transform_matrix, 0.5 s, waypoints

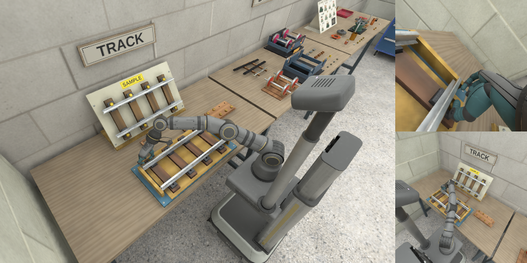R 470 470 53, 0 5 -100, 0 100 5, 16, tips 14 20 91, 14 59 92, 5 37 62. Base. Camera -126 750 969, 46 -49 -74, -69 -72 4
matrix: -1.000 -0.002 -0.004 0.470 -0.002 0.999 0.051 0.470 0.004 0.051 -0.999 0.053; gripper: 0.016; thumb: 0.014 0.020 0.091; index: 0.014 0.059 0.092; middle: 0.005 0.037 0.062
base: 0.000 0.000 0.000

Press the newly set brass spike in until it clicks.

matrix: -1.000 -0.002 -0.003 0.469 -0.002 0.999 0.051 0.469 0.003 0.051 -0.999 0.032; gripper: 0.017; thumb: 0.014 0.018 0.091
